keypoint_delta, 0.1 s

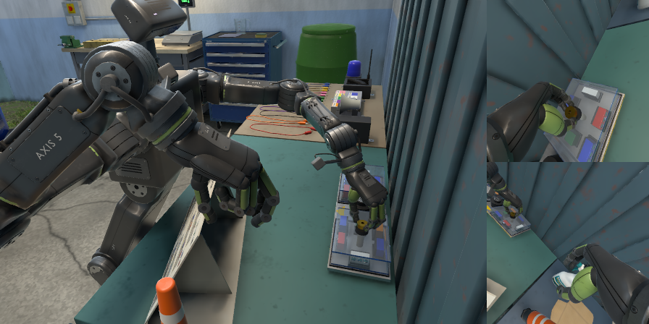R -27 278 366, 0 100 0, 100 0 -5, 46, tips 15 16 124, 24 77 126, 6 77 125, -10 40 66, -21 39 59. L 278 565 688, 0 100 0, -59 0 81, 19, tips 15 -29 124, 24 -64 125, 6 -63 125, -10 -43 56, -22 -42 50. Base. Camera 660, -2 48 88, 100 5 0

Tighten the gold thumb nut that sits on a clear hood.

R500501500499499500499499500t500499500i500500500r500500500l500500500 L500499501515501489483500506t500492498i499508498m500505498r500500500l501500500 B500500500
